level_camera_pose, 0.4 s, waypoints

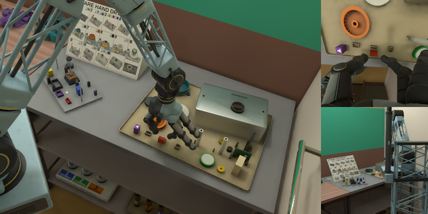R 91 899 738, 4 100 -2, 93 -4 -37, 34, tips 0 -30 176, 30 123 159, 0 28 178, -30 125 157. Base. Camera 1823, 7 72 69, 100 -9 0
R523725434504600498593496463034t500500500i500500500m500500500r500500500 B500500500

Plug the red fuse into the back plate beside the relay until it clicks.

R523734435504600499593496462035i500502498
